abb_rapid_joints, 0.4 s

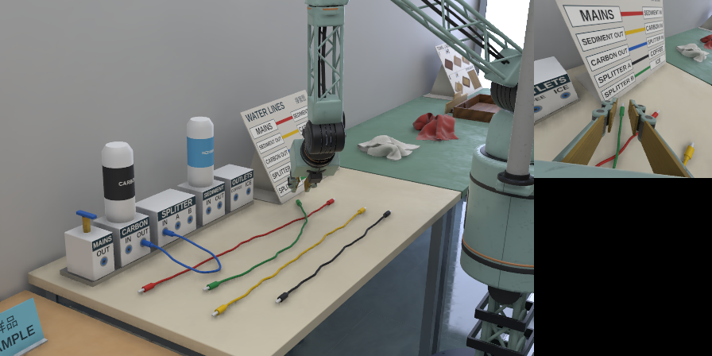R joints -48 51 131 94 -50 3, 578 223 76, 51 -57 -64, -75 -67 0, 29. Torso joints 165. Camera -370 1886 748, 51 -80 -32, -84 -55 2
MoveAbsJ [-47.9,51.1,131.2,94.1,-49.6,3.0], vmax, fine, tool0;
g_MoveTo 28.6;
Set_torso [165.2];

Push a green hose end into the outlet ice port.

MoveAbsJ [-47.5,52.6,130.9,92.8,-49.6,4.6], vmax, fine, tool0;
